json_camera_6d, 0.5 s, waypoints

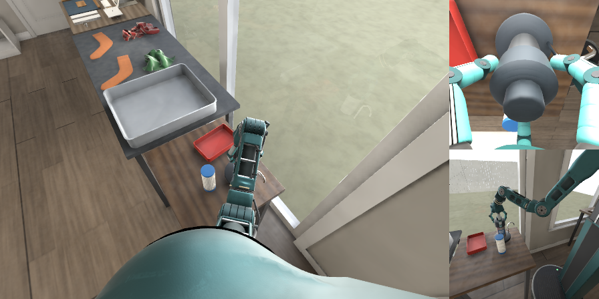R 75 18 854, -1 58 82, 6 82 -57, 79, tips 0 -47 152, 41 24 152, -42 24 152. Base. Head -14 55. Camera 875, 0 -57 -82
{"arm": {"position": [0.075, 0.018, 0.854], "rotation": [0.998, -0.045, 0.040, 0.060, 0.816, -0.575], "gripper": 0.079, "thumb": [0.000, -0.047, 0.152], "index": [0.041, 0.024, 0.152], "middle": [-0.042, 0.024, 0.152]}, "base": [0.000, 0.000, 0.000], "head": [-0.243, 0.960]}

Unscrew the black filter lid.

{"arm": {"position": [0.075, 0.018, 0.855], "rotation": [0.539, -0.688, 0.485, 0.842, 0.441, -0.311], "gripper": 0.059, "thumb": [0.000, -0.018, 0.144], "index": [0.006, 0.004, 0.139], "middle": [-0.007, 0.004, 0.139]}, "base": [0.000, 0.000, 0.000], "head": [-0.243, 0.960]}
